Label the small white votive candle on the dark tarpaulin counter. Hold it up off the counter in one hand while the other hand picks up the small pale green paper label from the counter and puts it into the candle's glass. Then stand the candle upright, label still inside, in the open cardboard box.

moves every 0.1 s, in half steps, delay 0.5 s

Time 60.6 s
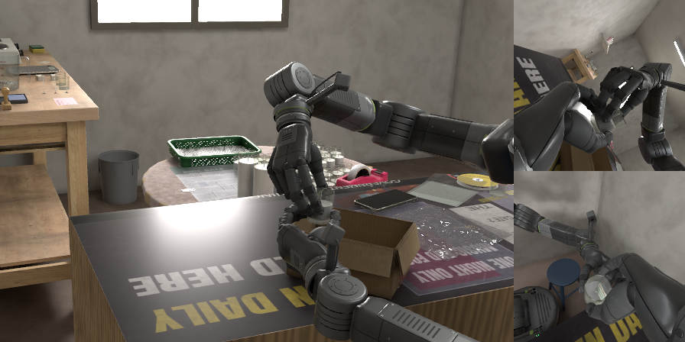C518 R530603527542589482460500408038t515519624i524571625m506572625r490540565l479539558e576587601 L530607526540480589591500459037t517480624i524428626m506429626r490457556l478458551e599627432

Rr500501497l500500498 Lt500494499i500503499m500503499
Lt500501500i500499500m500499500
Lt500501500i500499500
Rr500501498l500501499 Lt500501500i500498500m500498500
Lt500502500i500498500m500498500
Lt500504500i500496500m500496500
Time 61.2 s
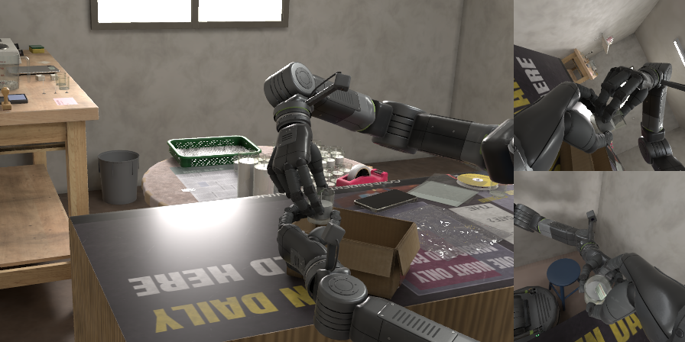C518 R530603527542589482460500408036t515520624i524571626m506572626r490540559l479540553e576587601 L530607526540480589591500459037t516480624i524428626m505429626r490457556l478458551e599627432

Rt501514497r499502499l500501499 Lt500508500i500491500m500490500r500502503l500501504
Lt500509500i500490500m500488500r500502506l500501503
Lr500501504l501502505
Lt499503500r500500502l500500503
Lr500500502l500500503
Ll500500503
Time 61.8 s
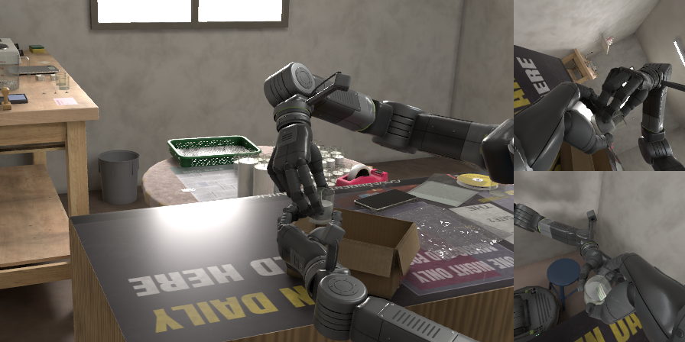C518 R530603528542589482460500408036t515519625i523570626m506571625r490542556l478541551e576587601 L530607526540480589591500459044t516484624i524424626m506425626r490457556l478458551e599627432

L498500485m501500500r500500502l500500502
L489504464r500500502e494488483
R507500507500498500500 L482506434r500500502l501500501e491480456
R513504520500496500500 L483504409r500500502e490474435
R524512542500492500500 L493496403e497476424
